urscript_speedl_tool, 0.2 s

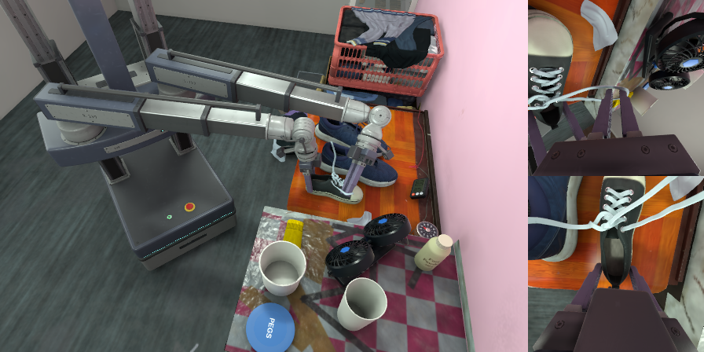R 156 880 642, 20 98 -5, -25 0 -97, 51. L 243 794 544, -39 62 -68, 32 -61 -73, 12. Camera 912, -1 80 61, 100 1 0

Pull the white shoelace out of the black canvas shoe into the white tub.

speedl(in_tool([0.000, 0.000, 0.000, 0.00, 0.00, 0.00]), a=5) # right
rq_move(123) # right
speedl(in_tool([-0.008, -0.054, -0.071, -0.14, 0.03, -1.32]), a=5) # left
rq_move(192) # left
